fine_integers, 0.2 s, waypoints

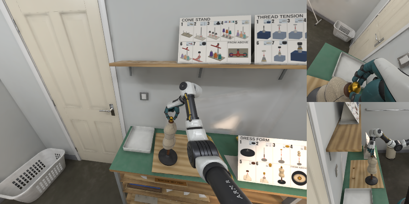R 614 -230 399, 0 0 -100, 50 86 0, 20, tips 15 29 125, 24 64 126, 6 65 126, -10 40 66, -22 39 59. Base. Camera 84 -20 789, 88 -15 -44, -17 -99 0
61382,-23003,39926,-8191,-30288,-11,2050,1483,2892,12463,2420,6415,12552,624,6469,12564,-966,3997,6569,-2152,3854,5908,0,0,0

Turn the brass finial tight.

61372,-22965,39822,-14641,-27751,23,561,1532,3485,12309,2365,6354,12493,623,6274,12406,-967,3992,6468,-2125,3866,5848,-4,-9,-1
